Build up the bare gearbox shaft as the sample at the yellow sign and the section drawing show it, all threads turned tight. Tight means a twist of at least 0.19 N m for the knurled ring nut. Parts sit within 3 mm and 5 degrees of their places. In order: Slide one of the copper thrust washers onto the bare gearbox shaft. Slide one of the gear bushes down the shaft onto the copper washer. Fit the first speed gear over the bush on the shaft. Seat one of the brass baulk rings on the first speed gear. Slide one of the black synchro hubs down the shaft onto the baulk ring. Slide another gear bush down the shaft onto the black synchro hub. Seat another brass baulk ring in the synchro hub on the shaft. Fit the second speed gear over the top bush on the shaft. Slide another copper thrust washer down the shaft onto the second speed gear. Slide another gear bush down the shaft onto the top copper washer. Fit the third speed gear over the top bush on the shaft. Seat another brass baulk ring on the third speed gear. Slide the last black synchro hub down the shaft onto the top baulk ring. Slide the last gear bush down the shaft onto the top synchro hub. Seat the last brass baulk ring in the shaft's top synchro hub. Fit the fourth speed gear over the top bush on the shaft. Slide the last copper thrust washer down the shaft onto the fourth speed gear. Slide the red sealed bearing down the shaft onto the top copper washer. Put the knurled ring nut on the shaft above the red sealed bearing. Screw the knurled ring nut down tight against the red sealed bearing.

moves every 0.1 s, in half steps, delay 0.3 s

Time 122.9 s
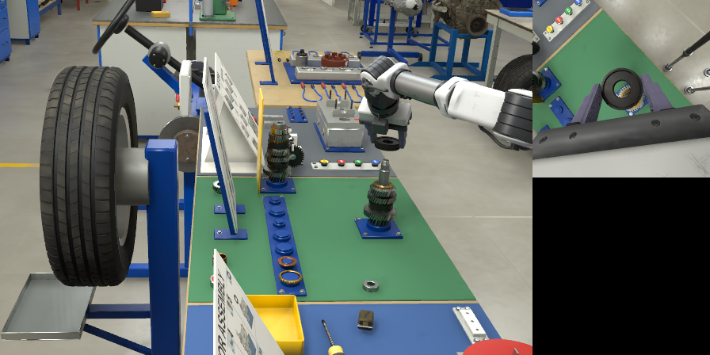C523 R576635621524582552590500457059e614585517

hold
hold
R500510500
R500522500
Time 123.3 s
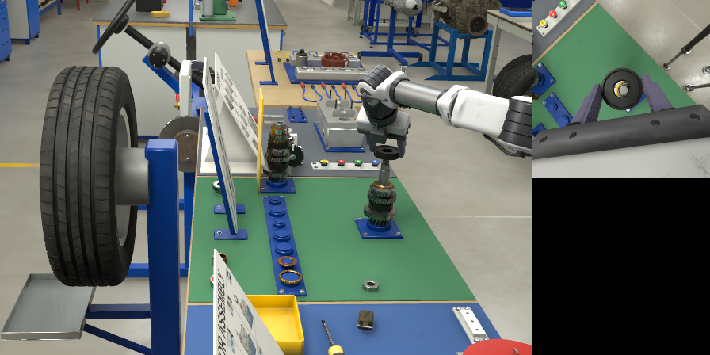C523 R576638619525582552590500456059e614586516

R500532500
R498534499
R500534500
R500534500
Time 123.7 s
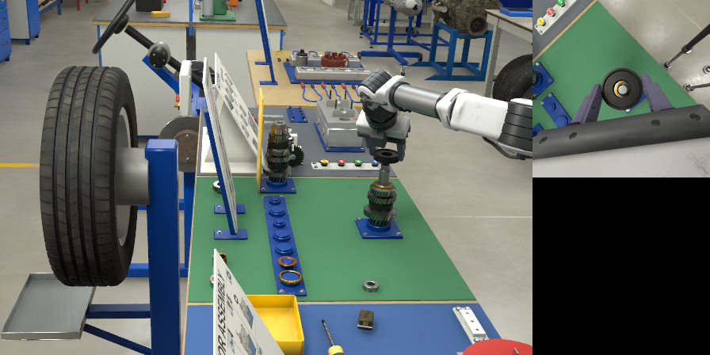C523 R576641619525582552590500456059e614587516

R500536500
R500538500
R500534500
R500530500
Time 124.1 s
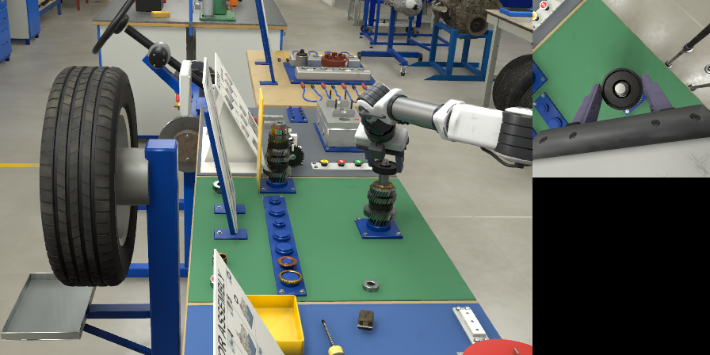C523 R575648619525582552590500456059e613591516

R500522500
R500516500
R500508500
hold
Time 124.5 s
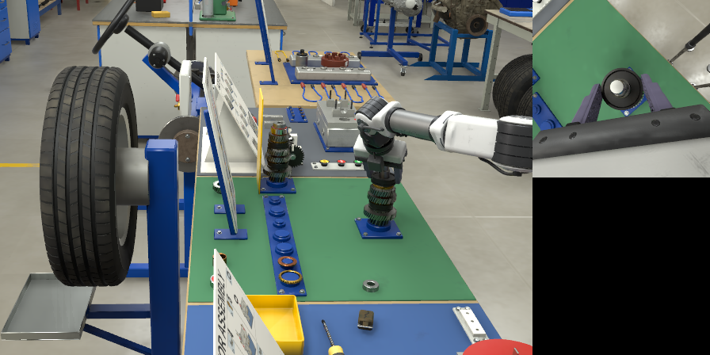C523 R575655619525582552590500456059e612594516

R500504500
hold
R500500500
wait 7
R500498500500500500511
R500500500
hold
hold
hold
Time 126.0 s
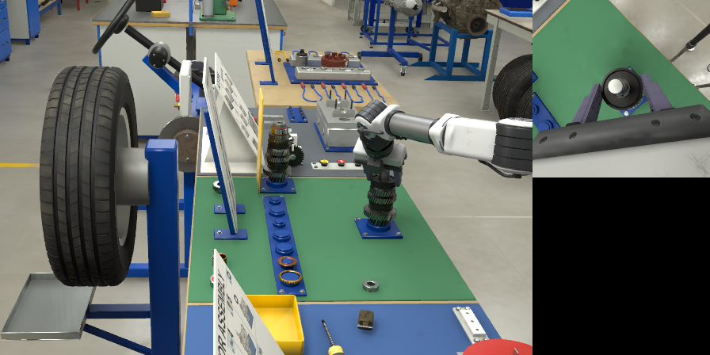C523 R575657619525582552590500456059e611595516

R494496489
R485490474500498500500
R466484456500490500500
R444482442500480500500
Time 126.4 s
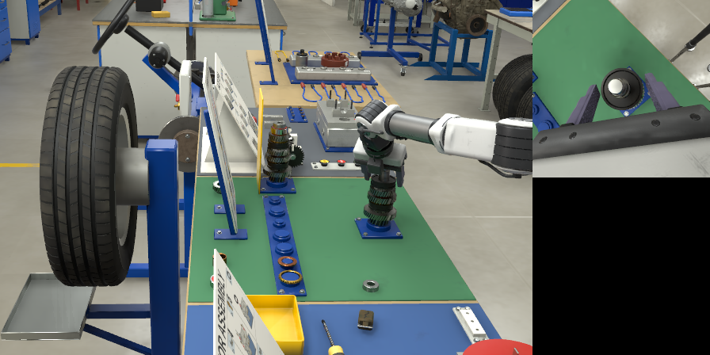C523 R575657619525582552590500456070e612595515

R426486439500472500500
R415496443500466500500
R412504450500462500500
R413510455500462500500
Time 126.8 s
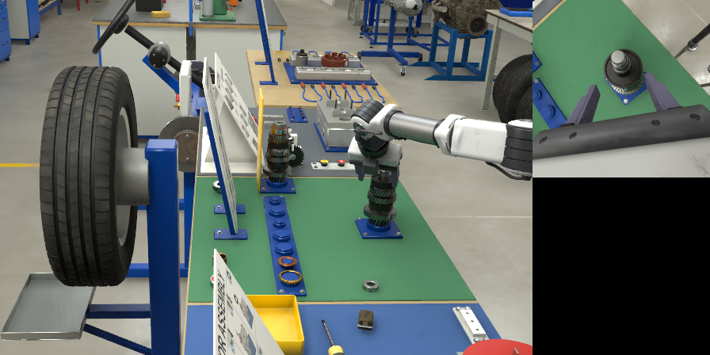C523 R569654611522582553593500463070e615595512

R416512458500462500500e499494502
R415512460499462502500
R414514462499462502500
R415516465500462500473
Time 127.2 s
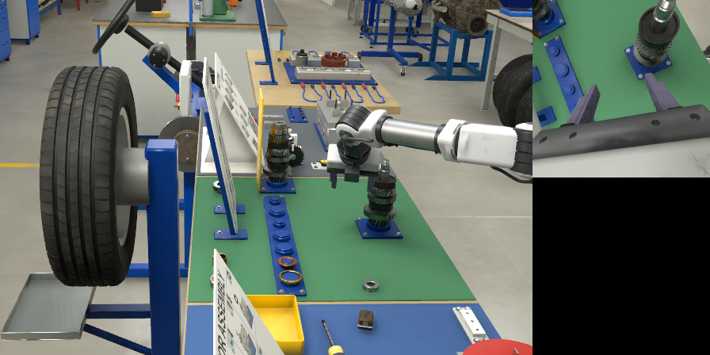C523 R552654600508582557599499487070e617596511

R416518463500462500500
R415518465499462502500
R415518465499462502500
R415518465500460500500
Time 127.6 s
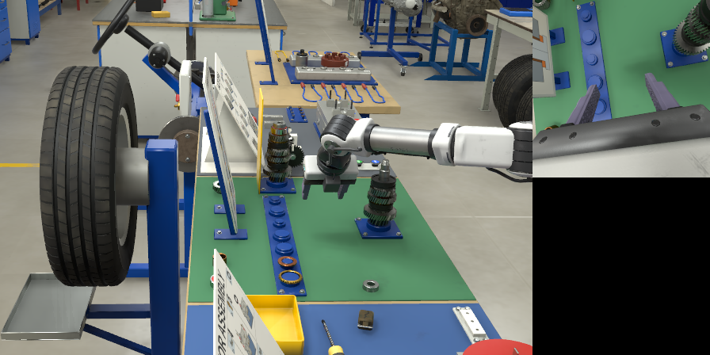C523 R532657591491582557598499517070e614596513

R413520464500460500500
R412522466500462500500
R414524466499462502500
R414524466497462501500
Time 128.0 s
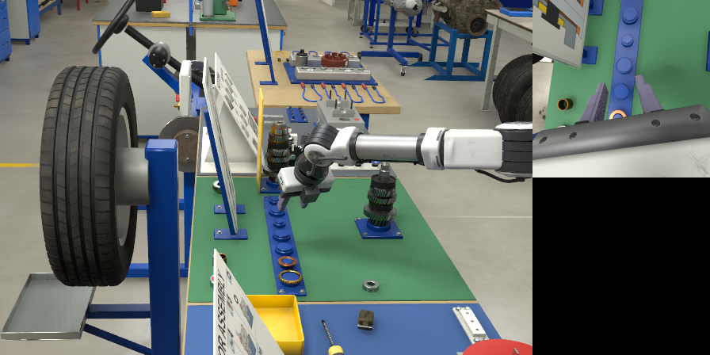C523 R517660584477582553592499540043e611597516

R415526465497462501500
R414528466500462500500
R422530470500464500500
R433530474499470502500
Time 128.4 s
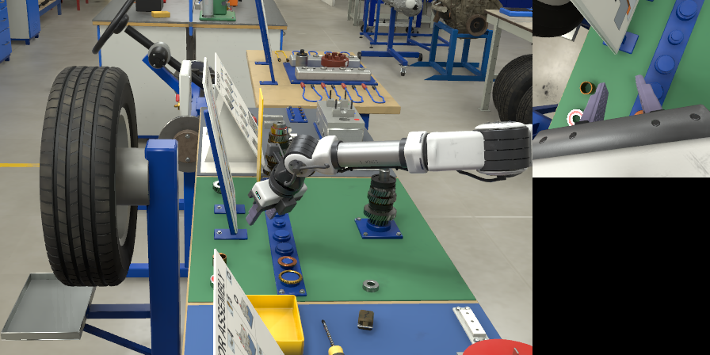C523 R499665576464582545577499563043e604599522

R451528482499476502500
R469526487499484502500
R485518494499490502500
R494510498
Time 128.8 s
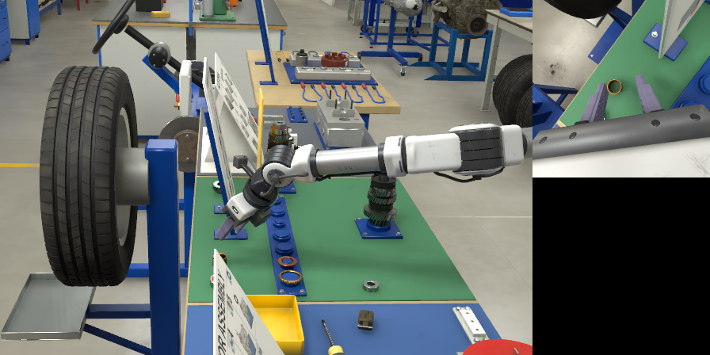C523 R483671570454582535560499580043e596603532

hold
hold
R500502500
R500512500
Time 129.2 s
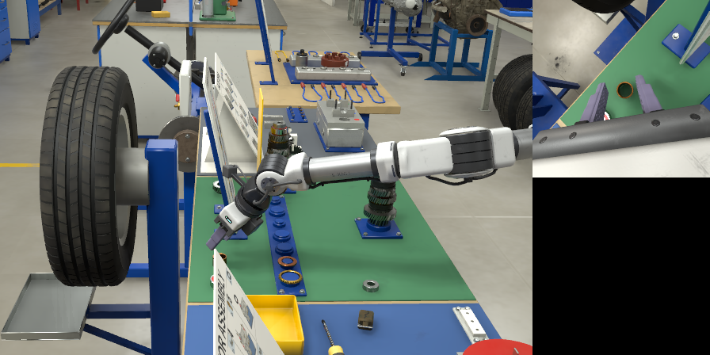C523 R479675568451582531553500585043e594606535

R500526500
R501538503
R499540502501500498500
R500536500
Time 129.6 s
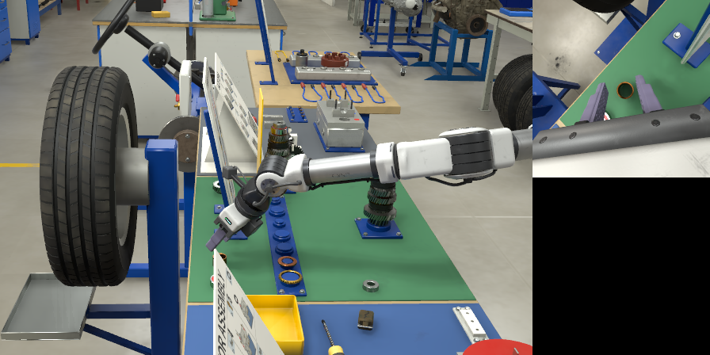C523 R479676568451582530553500585043e594606535

R500526500
R500518500
R500510500
hold
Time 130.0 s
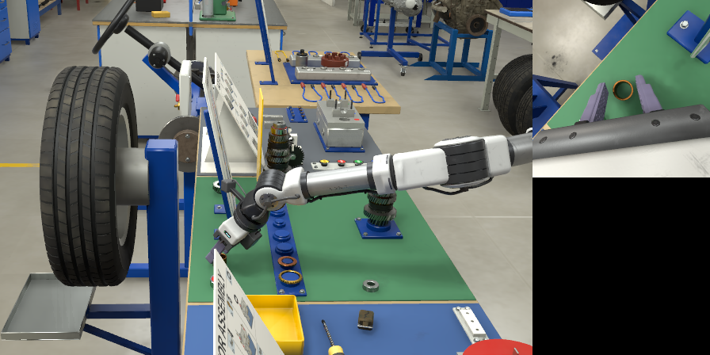C523 R479684568452582531553499585043e593611537

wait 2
R500500500500500500460
R500500500500500500460
R500500500500500500460
hold
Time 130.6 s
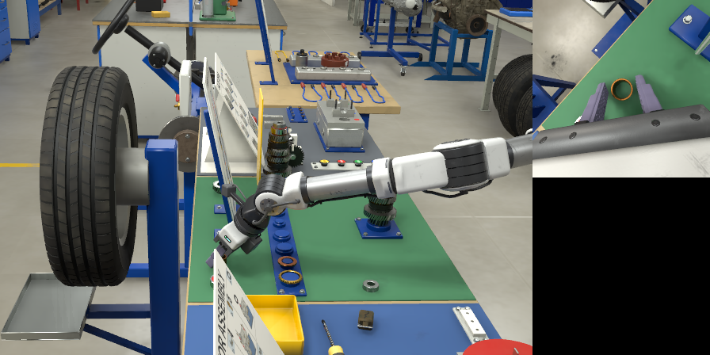C523 R479686568452582531553499585043e593613537

hold
R500500500500500500469
hold
hold
hold
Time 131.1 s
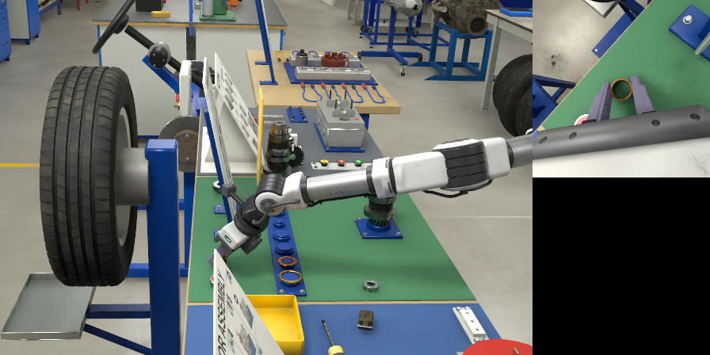C523 R479686568452582531553499585030e593613537

hold
R502480501500502500500
R507458503500504500500
R525434513500514500500e514452476
R546426524500524500500e521444465
R564428533500532500500
R576436540500536500500
